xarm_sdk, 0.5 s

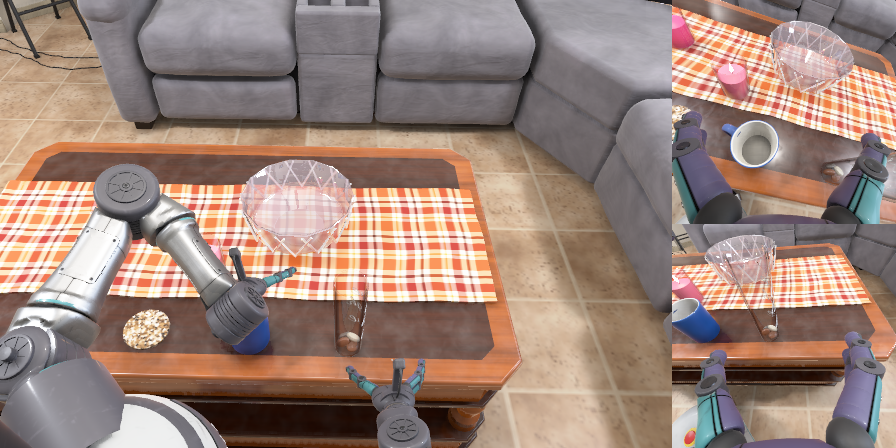R 377 -44 178, 58 65 -50, 75 -66 1, 83, tips 0 -54 94, 8 53 94, -8 53 95. L 328 210 208, 53 61 -59, 80 -59 12, 83, tips 0 66 85, 8 -64 87, -8 -64 87. Camera 72 -245 870, 48 49 -73, 72 -69 1
right.set_servo_cartesian([377.2, -44.3, 178.1, 179.3, -60.1, 49.1])
right.set_gripper_position(850)
right.move_thumb(0.0, -53.9, 93.7)
right.move_index(7.6, 52.9, 94.3)
right.move_middle(-7.6, 53.3, 94.7)
left.set_servo_cartesian([327.8, 209.6, 208.3, 168.5, -53.0, 63.1])
left.set_gripper_position(850)
left.move_thumb(0.0, 65.6, 85.1)
left.move_index(7.6, -64.4, 87.0)
left.move_middle(-7.6, -64.4, 87.0)

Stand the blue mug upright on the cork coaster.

right.set_servo_cartesian([403.7, -116.8, 193.1, 180.1, -56.2, 50.0])
right.move_thumb(0.0, -53.9, 93.8)
right.move_index(7.6, 53.0, 94.3)
right.move_middle(-7.6, 53.1, 94.8)
left.set_servo_cartesian([289.4, 173.3, 118.5, 179.6, -51.9, 69.5])
left.move_thumb(0.0, 65.6, 85.0)
left.move_index(7.6, -64.9, 86.4)
left.move_middle(-7.6, -64.9, 86.4)
